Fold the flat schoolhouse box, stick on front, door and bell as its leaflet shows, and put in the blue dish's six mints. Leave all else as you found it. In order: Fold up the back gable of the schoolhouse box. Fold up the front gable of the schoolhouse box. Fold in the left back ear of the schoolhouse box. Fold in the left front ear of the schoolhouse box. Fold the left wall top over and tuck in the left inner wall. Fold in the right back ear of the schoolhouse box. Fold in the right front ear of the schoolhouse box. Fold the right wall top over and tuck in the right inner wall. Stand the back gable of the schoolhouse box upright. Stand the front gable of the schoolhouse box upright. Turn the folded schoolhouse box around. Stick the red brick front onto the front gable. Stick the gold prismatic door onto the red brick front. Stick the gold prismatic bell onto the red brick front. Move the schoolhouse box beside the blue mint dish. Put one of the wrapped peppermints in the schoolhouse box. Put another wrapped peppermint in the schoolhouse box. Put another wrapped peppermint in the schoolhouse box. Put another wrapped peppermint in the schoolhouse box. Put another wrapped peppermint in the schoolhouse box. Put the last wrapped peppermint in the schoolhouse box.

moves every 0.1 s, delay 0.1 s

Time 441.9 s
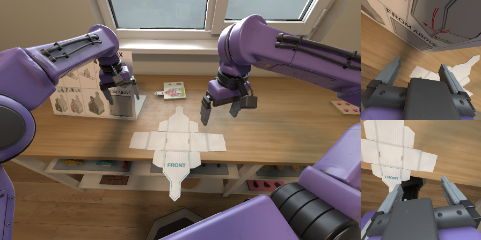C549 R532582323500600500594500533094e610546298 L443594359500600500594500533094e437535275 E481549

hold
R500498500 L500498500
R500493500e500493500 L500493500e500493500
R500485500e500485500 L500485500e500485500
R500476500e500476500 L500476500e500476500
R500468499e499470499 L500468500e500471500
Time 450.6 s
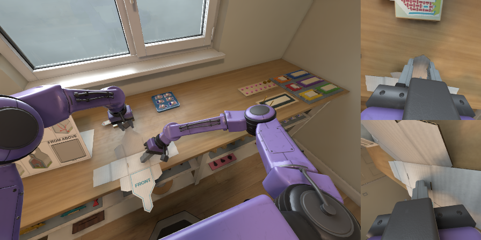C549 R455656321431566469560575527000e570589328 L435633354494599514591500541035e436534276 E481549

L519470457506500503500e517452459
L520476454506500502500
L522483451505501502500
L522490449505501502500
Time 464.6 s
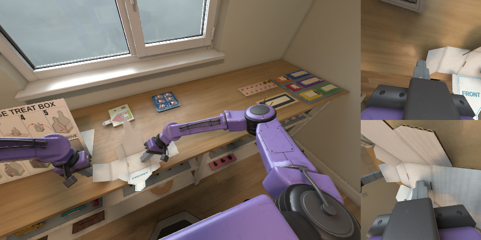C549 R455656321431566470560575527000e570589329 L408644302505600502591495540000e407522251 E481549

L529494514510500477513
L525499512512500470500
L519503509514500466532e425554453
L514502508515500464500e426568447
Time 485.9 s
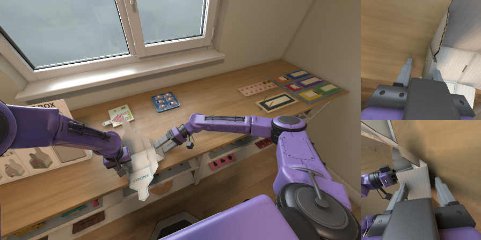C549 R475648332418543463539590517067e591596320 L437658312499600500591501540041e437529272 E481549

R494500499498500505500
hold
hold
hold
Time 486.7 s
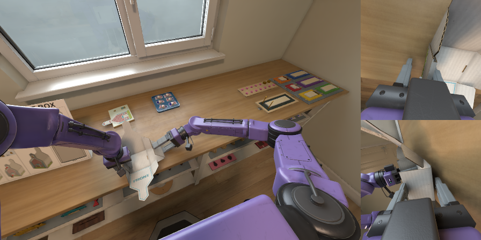C549 R473648331416538462534593515067e590598319 L437658312499600500591501540041e437529272 E481549

R481491493
R475490491502500496496
R472491489499500501500
R471494489498499505504e483511505
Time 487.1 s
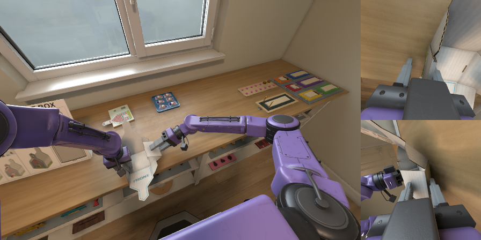C549 R467644329418543463539590518041e586594323 L437658312499600500591501540041e437529272 E481549

R474500489497500506500e485516502
R477504491e486517501
R484507494498500503497e490512500
R490510497e492510500
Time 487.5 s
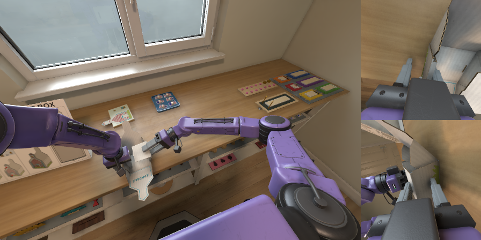C549 R460644325416538462535592516043e582598323 L437657312499600500591501540041e437529272 E481549

R495512499e495509499
R497514500e496509498
R497517500e496510498
R498519500
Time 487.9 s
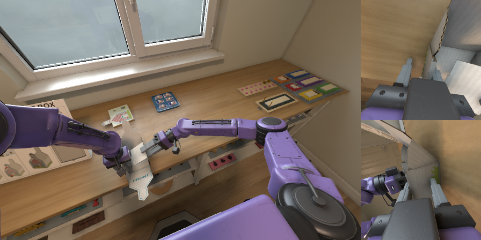C549 R459645326415536461533593515047e581599323 L436657313499600500591501540041e437529272 E481549

R498519500
R498518500500500498496
hold
hold
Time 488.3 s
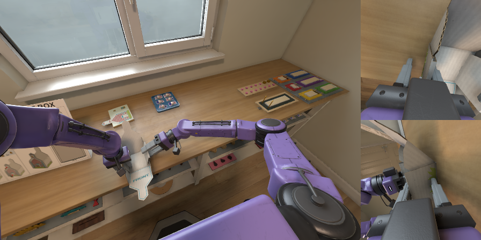C549 R459647326415536461533593515049e581600323 L436657313499600500591501541041e437529272 E481549

hold
R496511499500500499506
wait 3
R496505499500500497500
R497498499502500494490
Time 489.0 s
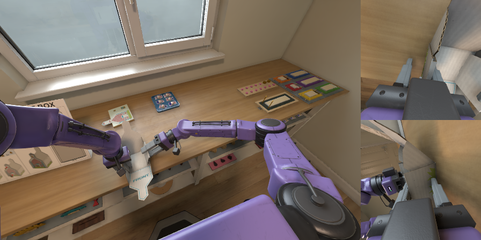C549 R459647326415537461533593516049e581600323 L436657313499600500591501541041e437529272 E481549

R498491499505500487500
R499486500508499480500
R499484500512499473500
R499487500514499468496e465417515
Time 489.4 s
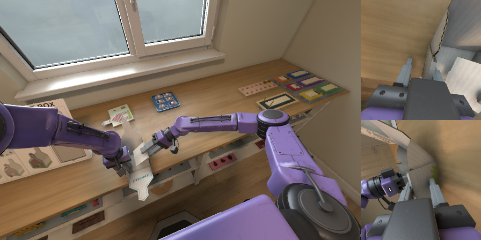C549 R459643325423554464549584522040e578586327 L437657312499600500591501540041e437529271 E481549

R498494501516500464500e450414509
R499500502517501462496e438418501
R499504503518501461500
R500506504519501460493
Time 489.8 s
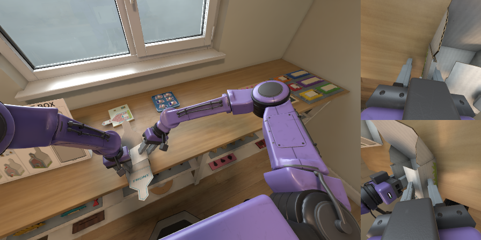C549 R459643324450583476576556534033e562561329 L437657312499600500591501540041e437529272 E481549

R502509504518501461500
R503512504518500463493e423464473
R505519503515500469500e434483476
R505525500512500476500e447497481
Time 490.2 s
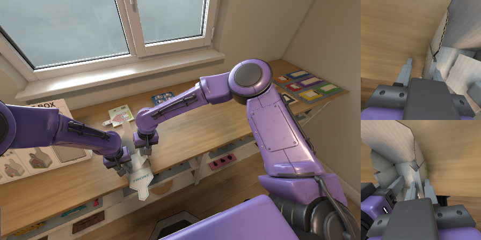C549 R460646325486599493590516541020e539548322 L437657312499600500591501540042e437529272 E481549

R505529498507500484500
R505529496504500491497
R503521497502500496496
R501512498501500499493
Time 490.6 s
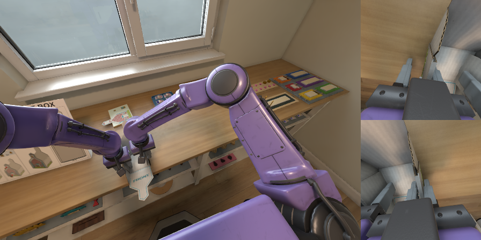C549 R461653324500600499591500541017e529549319 L437657312499600500591501540042e437529272 E481549

hold
R500505500499500500495
hold
hold
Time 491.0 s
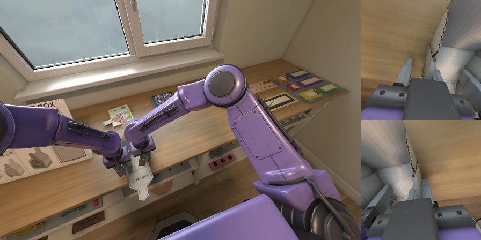C549 R461654324500600500591500541010e529549319 L437657312499600500591501540041e437529272 E481549

R499506500
R499509500499500500496
R499511500
R499514500
R499516500
R499517500
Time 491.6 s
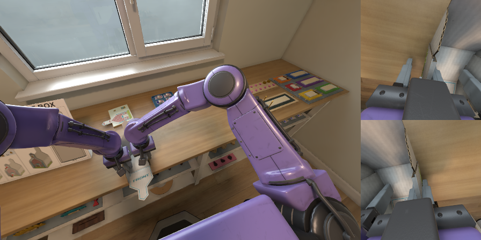C549 R461655324500600500591500541011e528550319 L436657313499600500591501540041e437529272 E481549

hold
hold
hold
hold
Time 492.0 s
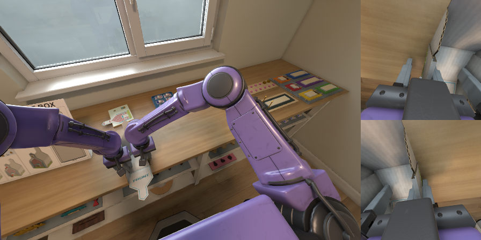C549 R461656324500600500591500541011e528550319 L436657313499600500591501540041e437529272 E481549

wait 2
R499509499
R499506499
R499503499
R499501499499500500520
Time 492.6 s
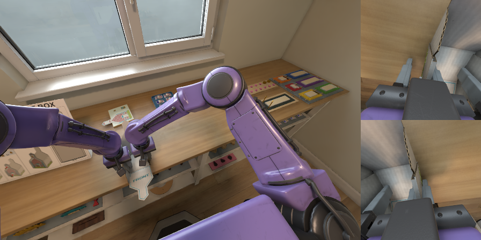C549 R461656324500600500591500541010e528550319 L436657313499600500591501540041e437529272 E481549

R499500499
hold
hold
R500498502
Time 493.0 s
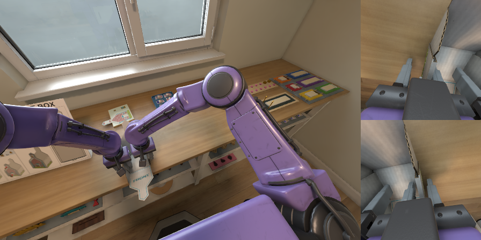C549 R462656323500600500591500541030e528550318 L437657312499600500591501540042e437529272 E481549

R500489503
R500477504500500500503e509489499
R501463505499500501500e517482499
R502454507498500503494e525479500
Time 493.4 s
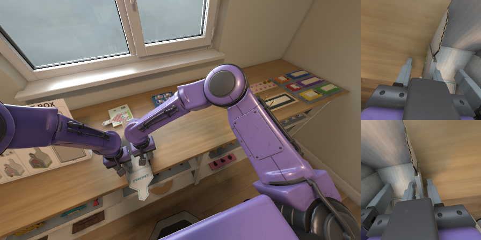C549 R462652324499600500591501541033e530547318 L437657312499600500591501540042e437529272 E481549

R505453511495500510500e543483507
R507457516491500519490
R508467523486500529500
R507476529483500537491
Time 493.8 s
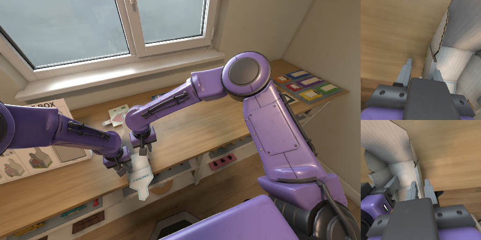C549 R463637327488599494590514541019e546544322 L437657312499600500591500540042e437529272 E481549

R504486536481500542500
R499493542481501543497e575577518
R492500548483503541500
R484506553485505537500
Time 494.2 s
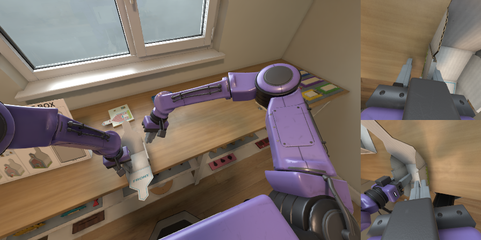C549 R464632337448582475574557534004e570563328 L437657312499600500591501540041e437529272 E481549

R474512557488508532500
R465517558490510528495
R457520552492511523500
R452521542493511519500
